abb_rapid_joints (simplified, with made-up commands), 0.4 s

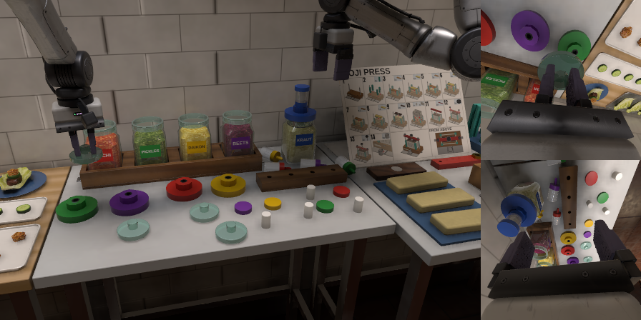R joints -28 -1 -38 137 -18 -114 -53, 160 -60 299, 0 1 -100, -98 17 1, 94. L joints 8 77 -62 95 64 -40 20, 259 536 172, 0 0 -100, 9 100 0, 21. Torso joints 653. Base. Camera -581 598 515, 79 -43 -44, -47 -88 0
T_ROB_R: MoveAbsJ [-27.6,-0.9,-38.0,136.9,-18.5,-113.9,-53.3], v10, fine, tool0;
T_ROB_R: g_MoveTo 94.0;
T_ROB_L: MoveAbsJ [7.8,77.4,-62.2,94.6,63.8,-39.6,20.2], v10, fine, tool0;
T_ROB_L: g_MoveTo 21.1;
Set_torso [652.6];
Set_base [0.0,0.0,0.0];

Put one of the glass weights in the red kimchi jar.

T_ROB_R: MoveAbsJ [-27.5,-1.0,-38.0,136.9,-18.5,-114.0,-53.3], v10, fine, tool0;
T_ROB_L: MoveAbsJ [21.1,70.4,-59.2,92.2,66.1,-56.1,17.9], v300, fine, tool0;
T_ROB_L: g_MoveTo 16.0;
Set_base [0.1,0.0,0.0];
